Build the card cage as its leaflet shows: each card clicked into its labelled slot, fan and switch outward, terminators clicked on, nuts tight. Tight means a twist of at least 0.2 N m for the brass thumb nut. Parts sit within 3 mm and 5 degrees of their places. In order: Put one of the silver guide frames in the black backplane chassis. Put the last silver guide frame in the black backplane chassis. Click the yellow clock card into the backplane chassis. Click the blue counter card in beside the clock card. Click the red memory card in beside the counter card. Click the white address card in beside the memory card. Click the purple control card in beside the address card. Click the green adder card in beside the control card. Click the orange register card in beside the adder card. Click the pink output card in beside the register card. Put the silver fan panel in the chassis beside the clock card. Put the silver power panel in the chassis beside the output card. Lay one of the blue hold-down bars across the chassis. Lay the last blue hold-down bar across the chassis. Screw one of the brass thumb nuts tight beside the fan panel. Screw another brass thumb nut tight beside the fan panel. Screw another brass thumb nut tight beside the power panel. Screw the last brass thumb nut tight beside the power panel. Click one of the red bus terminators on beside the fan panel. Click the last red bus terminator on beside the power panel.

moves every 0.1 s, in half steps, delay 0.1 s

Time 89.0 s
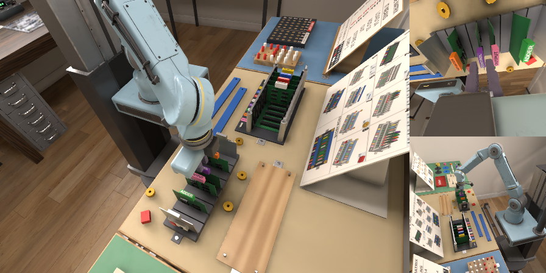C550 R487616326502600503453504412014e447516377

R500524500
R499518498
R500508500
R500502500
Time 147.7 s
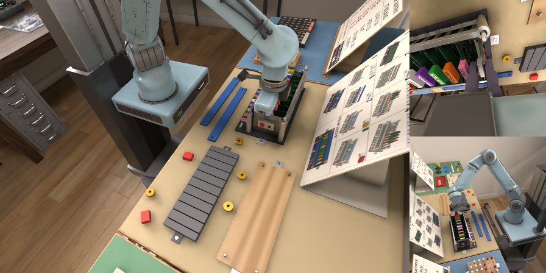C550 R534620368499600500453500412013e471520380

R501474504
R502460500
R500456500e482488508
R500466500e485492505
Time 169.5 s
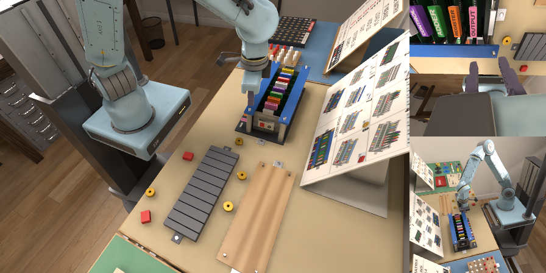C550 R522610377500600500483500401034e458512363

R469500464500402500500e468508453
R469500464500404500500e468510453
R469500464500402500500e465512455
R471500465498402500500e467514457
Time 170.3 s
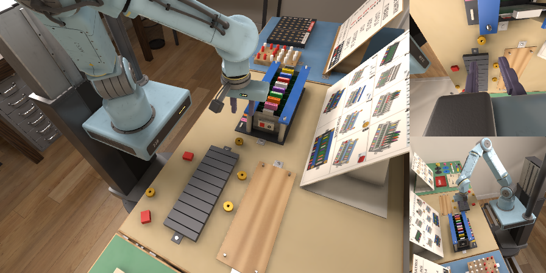C550 R509610361500600500596500471034e443517344

R490556489500466500500
R495572495500486500500e530536468
R498578500500496500500e540540470
R500568502
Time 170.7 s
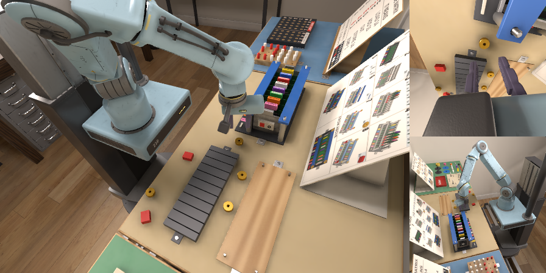C550 R508625359500600500600500493034e448525336

R500550502500500500500
R500526500
R500510500
hold
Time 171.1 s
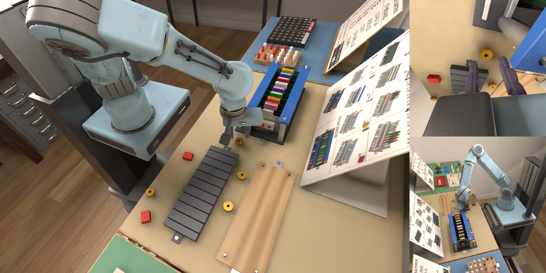C550 R508633359500600500600500493034e452529334

hold
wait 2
R500508498
R499518496
R501526496500500502500
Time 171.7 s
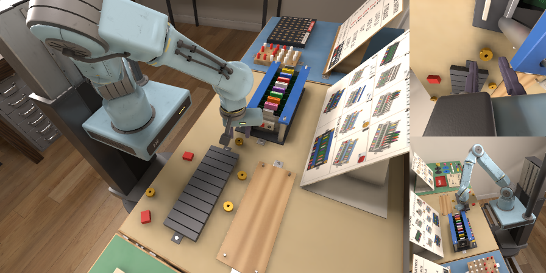C550 R508633359500600500600500493034e452529334

R500528498
R504526499
R504518501
R504510501
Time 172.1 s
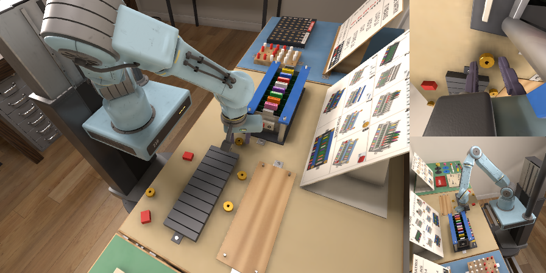C550 R508640358499600499600501493034e457533332

hold
hold
hold
R500498500500500500466
hold
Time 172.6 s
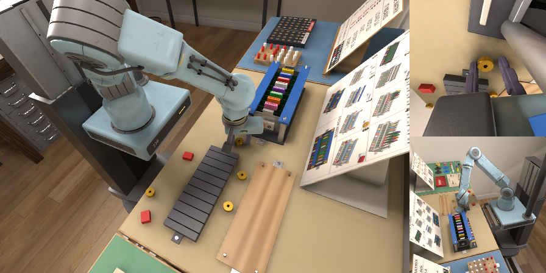C550 R509640359499600499600501493034e457533332

hold
hold
hold
hold
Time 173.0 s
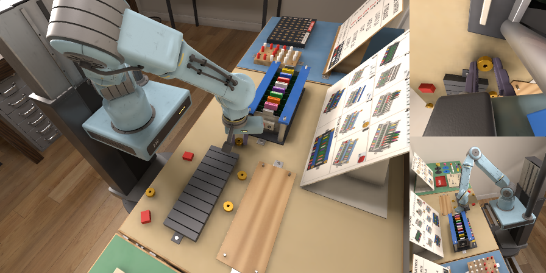C550 R509640359499600499600501493025e457533332

R500494500
R500480500
R500458500
R500434500e460470511
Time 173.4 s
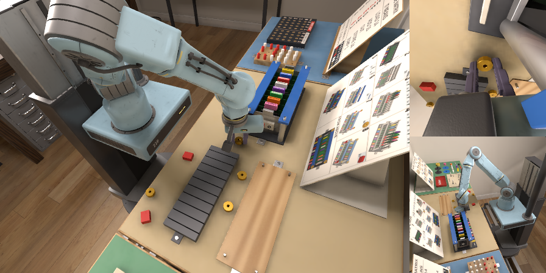C550 R509638359499600499600501493024e456532333

R502416499
R500402498
R509408506500496500500
R521428517500488500500
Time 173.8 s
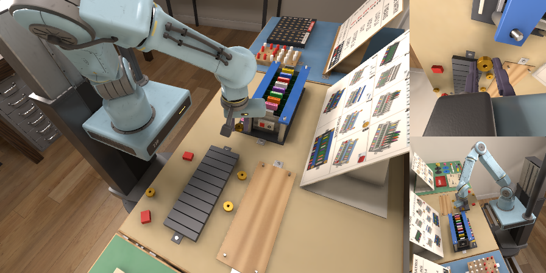C550 R509618359499600499600501494024e444521339

R538456531502480500500
R553478545502470500500
R561496553500464500500e565524503
R567500557498462500500e573528505
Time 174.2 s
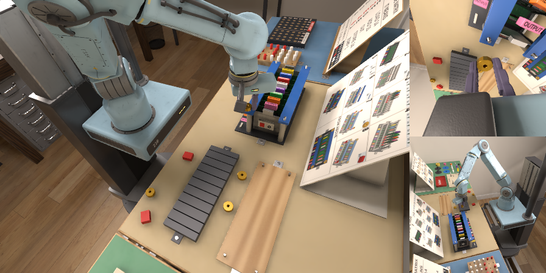C550 R516610365499600500600501508024e449521342

R565500554500464500500
R565500556500462500500
R565502554500462498500
R565500556500464498500
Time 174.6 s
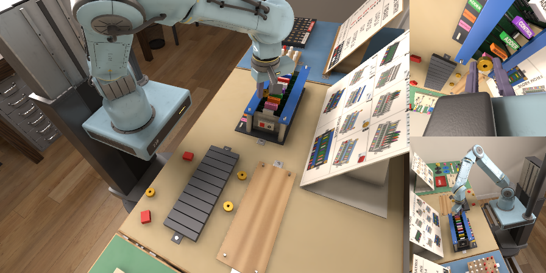C550 R532609379499600499592501540024e468528345

R565500556500464500500
R563500556500464500500
R565502554500462500500e564536534
R565500554500462498500e561536537
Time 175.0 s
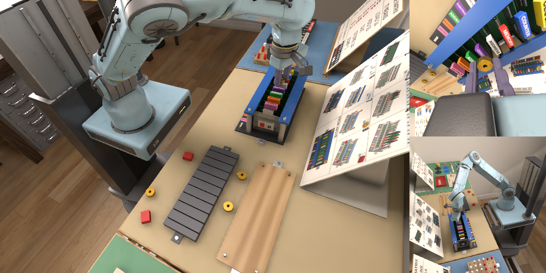C550 R547609391499600500577501564024e483535353

R565500554500464498500e557534544
R565500556500462500500e558534551
R563502554500464500500e553534554
R563500554500464498500e552534557
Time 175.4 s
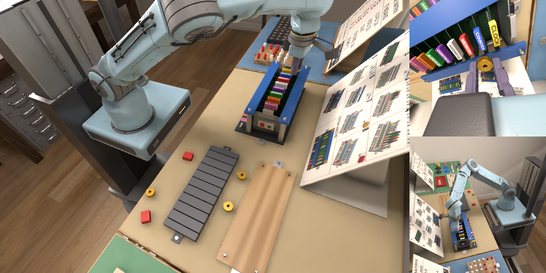C550 R560610401499600500559501581024e493541360

R553500547500468498500e541530551
R536500531500478500500e528522537
R521500517498488500500e517514523
R509500506e506506510
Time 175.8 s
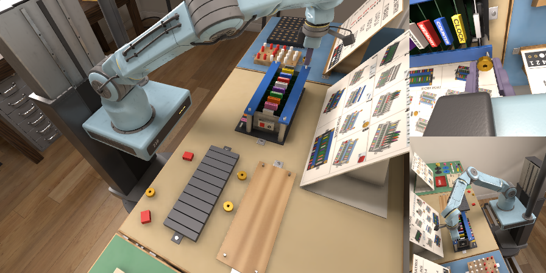C550 R571610411499600500539500592024e502547371

hold
R500498500
hold
hold
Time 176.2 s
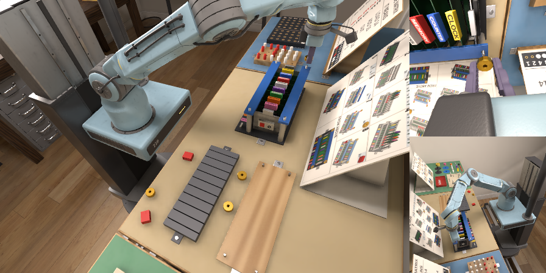C550 R572610412500600499537501593024e503548373

hold
R500508500502494500500
R500518500502490500500
R500522500500492500500
R500522500500494500500
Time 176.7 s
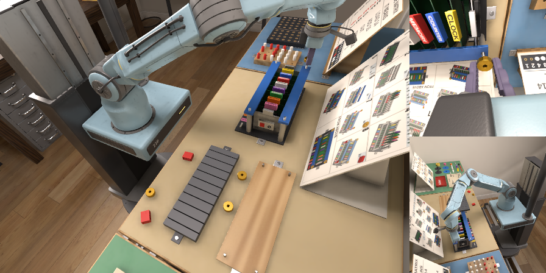C550 R572611412499600500534500594024e503549372

R500520500500496500500
R500516500
R500510502
R500506502
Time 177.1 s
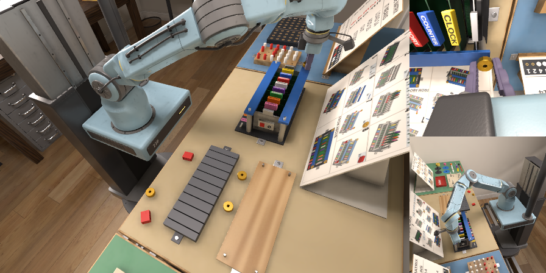C550 R572615412500600500531500595024e504551371

hold
hold
R498506501500526500500
R494504501500554500500
R491504502500576500500e490474516
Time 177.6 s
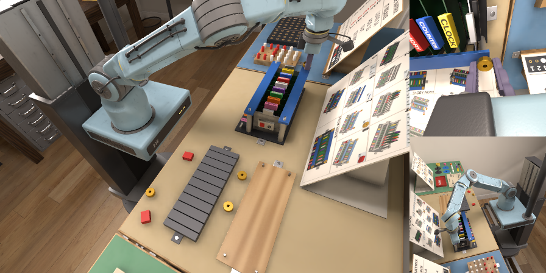C550 R572615412500600500544500590024e504551372

R491504504500592500500e485454540
R492504506500604500500e480444559
R492504506500610500500e479446573
R494504507500608500500e483462562
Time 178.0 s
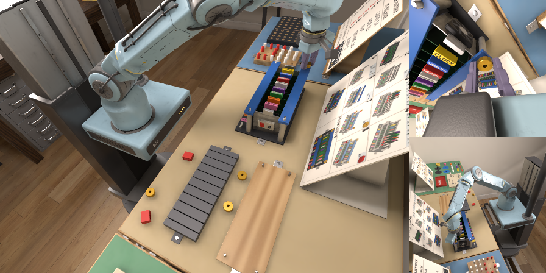C550 R570615414500600501595500530024e499539383

R497504505500602500500e490478541
R501504506500604500500
R503502507500604500500
R505502505500606500500
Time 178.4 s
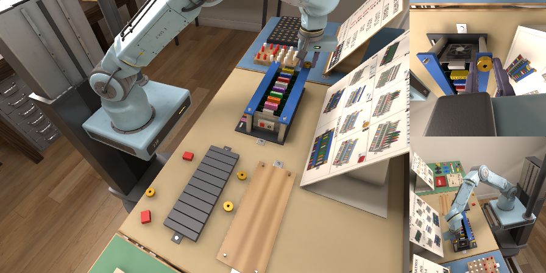C550 R570615416500600501590500455024e498535391

R505502505500608500500
R507502504500606502500
R508502502500608502500
R511502498500610500500
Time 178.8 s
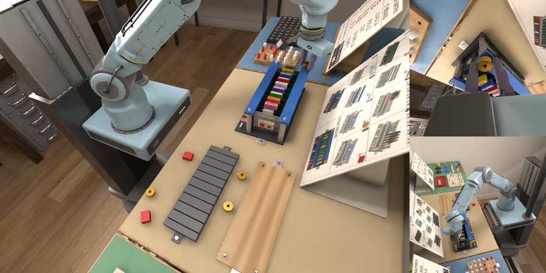C550 R571616418501600500529500404024e498535399

R511502496500612500500
R512502494500612500500
R510502492500612500500e505506522
R509502490500610500500
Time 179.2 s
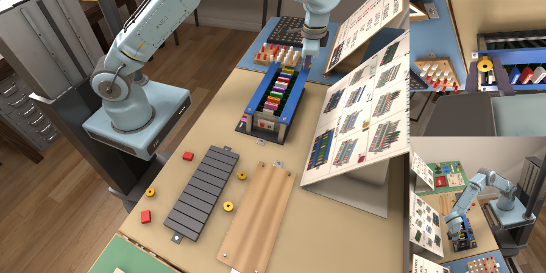C550 R573616418501600500457500410024e498535404

R509502488500610500500
R508502485502610500500
R506502483500612498500
R502502482500610498500
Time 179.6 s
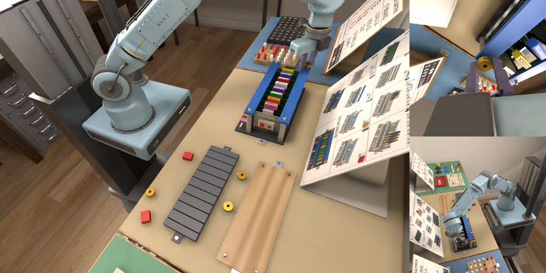C550 R575616417500600500404500470024e499537410

R500500482500612498500
R498500481500612500500
R496500483498612500500
R493500484498612500500
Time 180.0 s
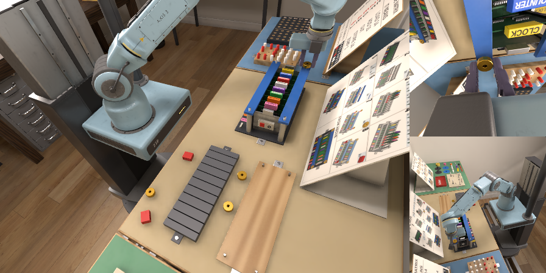C550 R576616414500600500414500552024e499538415

R492500484498610500500
R491500486498610500500
R491500488499610498500
R490500489499602498500
